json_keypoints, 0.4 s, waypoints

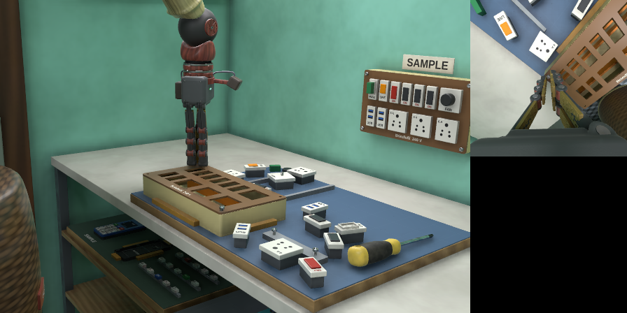R 508 319 82, 1 1 -100, -41 -91 -1, 7. Camera 304 -818 380, 24 94 -25, 97 -24 2
{"arm": {"points": [506.7, 317.7, 202.3, 513.3, 331.5, 82.5, 502.1, 306.4, 82.1]}}

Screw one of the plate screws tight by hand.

{"arm": {"points": [510.7, 319.6, 201.4, 519.6, 325.9, 81.5, 502.3, 315.8, 81.4]}}
